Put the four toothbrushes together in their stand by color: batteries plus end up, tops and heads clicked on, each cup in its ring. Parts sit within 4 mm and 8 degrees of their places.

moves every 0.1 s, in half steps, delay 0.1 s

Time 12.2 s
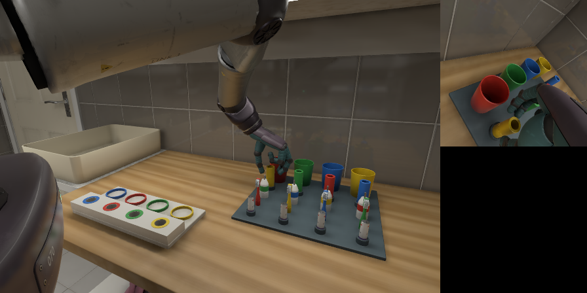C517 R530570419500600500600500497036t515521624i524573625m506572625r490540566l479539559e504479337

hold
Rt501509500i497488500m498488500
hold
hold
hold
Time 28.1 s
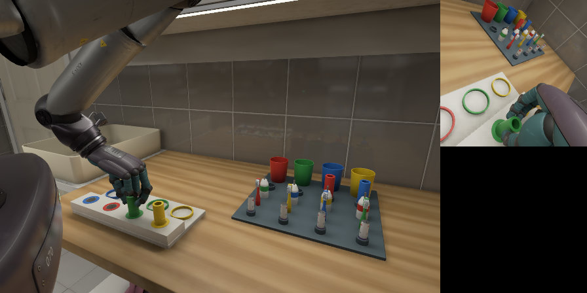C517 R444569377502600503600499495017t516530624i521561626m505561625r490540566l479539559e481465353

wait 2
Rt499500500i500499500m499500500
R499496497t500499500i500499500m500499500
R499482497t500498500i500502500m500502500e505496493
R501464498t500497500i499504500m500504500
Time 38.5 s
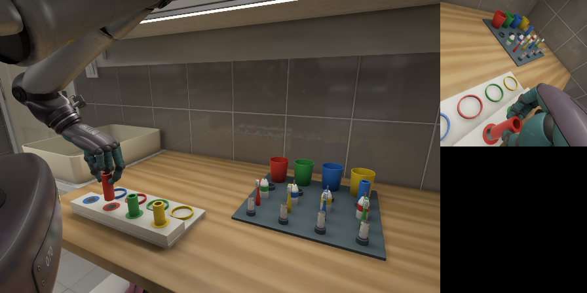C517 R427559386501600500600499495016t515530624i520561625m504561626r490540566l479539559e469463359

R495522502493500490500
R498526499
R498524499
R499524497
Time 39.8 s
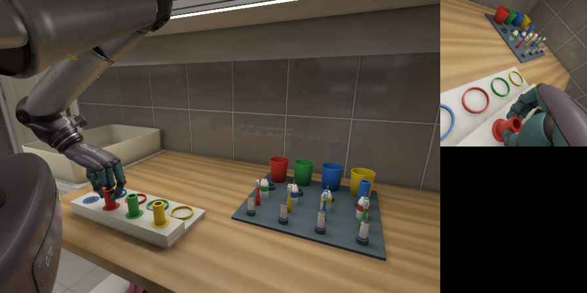C517 R426569386506600497600494495016t515530624i520561625m504561626r490540566l479539559e465470363

R501496498t500499500i500499500m500499500
R501484498t500498500i500502500m500502500
R501466498t500497500i499504500m500504500e508486492
R505442498t500492500i500510500m500512500
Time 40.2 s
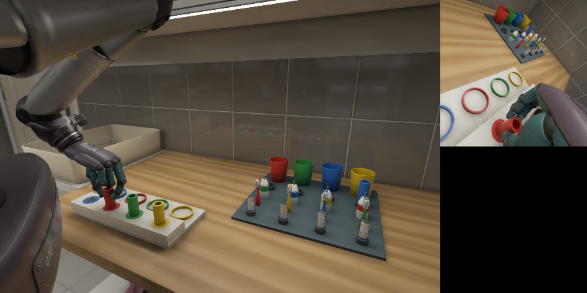C517 R426567387505600497600494495021t515527624i521563625m504563626r490540566l479539559e465469363

R512422497t500493500i501509500m501510499
R529418498t500496500i502507500m502506499
R549428497i502503500
R568450499i502501500
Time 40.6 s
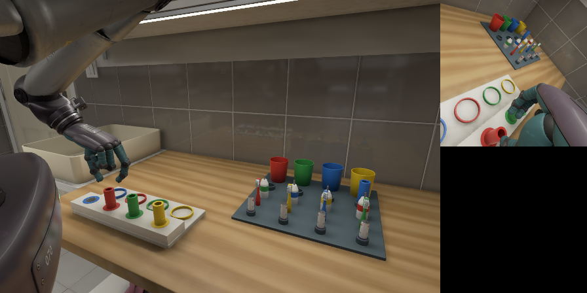C517 R432554387505600497600494495036t515521624i522572625m505572625r490540566l479539559e470461358

R586472498m501500500
R605486500499500502500
R622494501e577482438
R633496501e581484430
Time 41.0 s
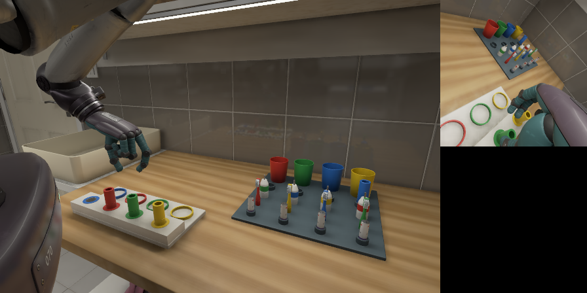C517 R446552387505600496600495495036t515521624i523572625m506572625r490540566l479539559e480456349

R640498500502500501500
R642498501
R642498501502498501500
R642498501
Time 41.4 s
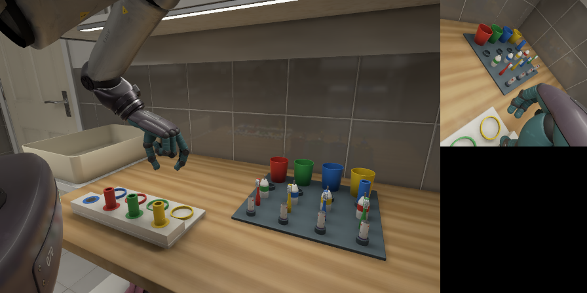C517 R468552388504600497600496496036t515521624i523572625m506572625r490540566l479539559e492453337

R644498500502500501500
R644498500e550498430
R644498500502500501500
R642498501
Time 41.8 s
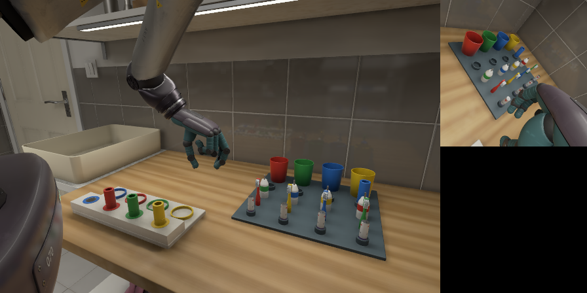C517 R492552389503600497600497496036t515521624i523572625m506572625r490540566l479539559e500452325

R642498501502500501500
R642498501
R644498500502500501500
R644498500e532522457
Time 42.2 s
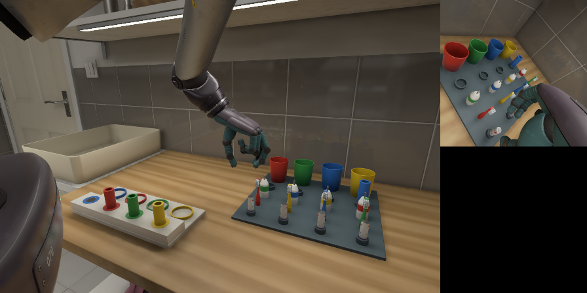C517 R514552389502600498600498496036t515521624i523572625m506572625r490540566l479539559e505453317

R644498500
R642498499502500501500
R642498501
R642498501
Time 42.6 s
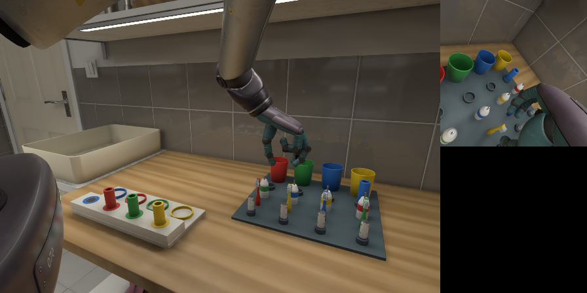C517 R540552390501600498600499496036t515521624i523572625m506572625r490540566l479539559e510458312

R642498501502500501500
R642500499
R642504499504500502500
R637510501
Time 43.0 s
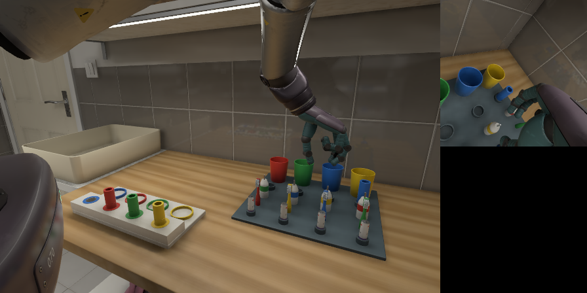C517 R560553391500600498600500496036t515521624i523572625m506572625r490540566l479539559e513465311

R631516500
R611524501
R590530500
R557534499
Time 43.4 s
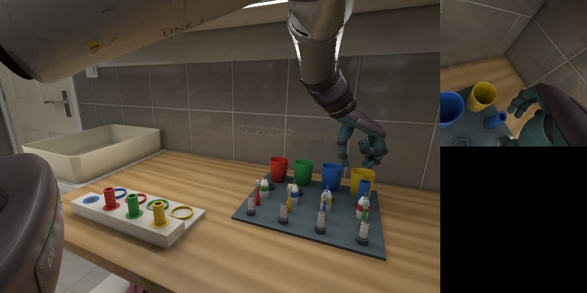C517 R581557391499600499600501496036t515521624i523572625m506572625r490540566l479539559e516475314

R531536498
R512526499
hold
hold
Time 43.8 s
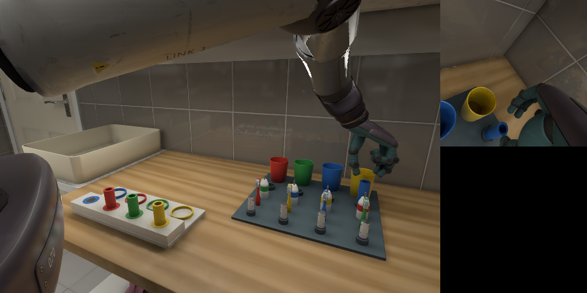C517 R584561391500600499600500496036t515521624i523572625m506572625r490540566l479539559e517479315

hold
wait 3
R496498498
hold
R498498499
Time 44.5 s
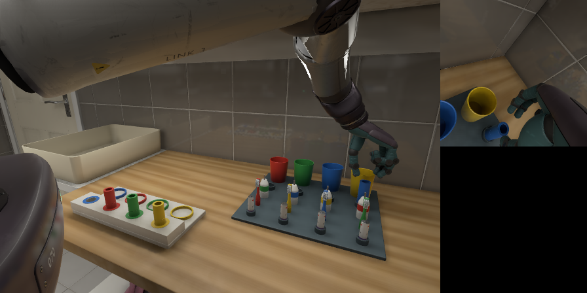C517 R584561391500600500600500496036t515521624i523572625m506572625r490540566l479539559e517479315

hold
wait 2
R499508497
R499520497
R499532497
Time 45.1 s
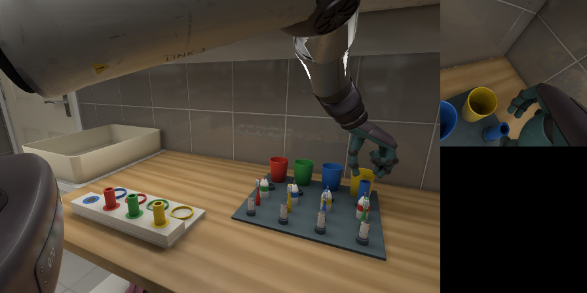C517 R584562392500600500600500496036t515521624i523572625m506572625r490540566l479539559e517480316

R499540497
R497540497
R497534497
R499522497
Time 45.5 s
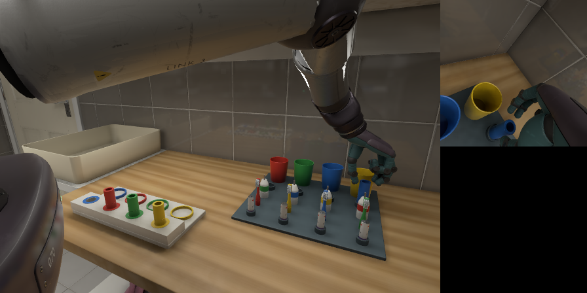C517 R584568392500600500600500496036t515521624i523572625m506572625r490540566l479539559e517484317

hold
hold
hold
hold
